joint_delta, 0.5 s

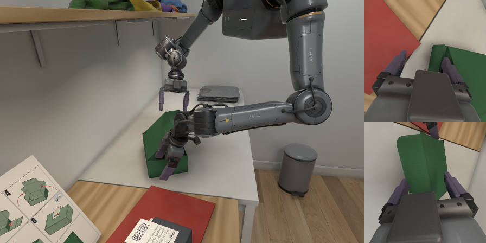R joints 30 33 -58 121 -71 -47 55, 345 -22 227, 22 40 -89, 98 -8 21, 94. L joints -2 25 -20 98 -38 -50 66, 445 174 93, 40 -24 -88, -5 -97 25, 94. Torso joints 694. Base. Camera 553 844 582, -25 -87 -42, -96 28 -3

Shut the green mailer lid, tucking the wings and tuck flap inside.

R551396441426484467537500 L499501501501500501500500 B500500500
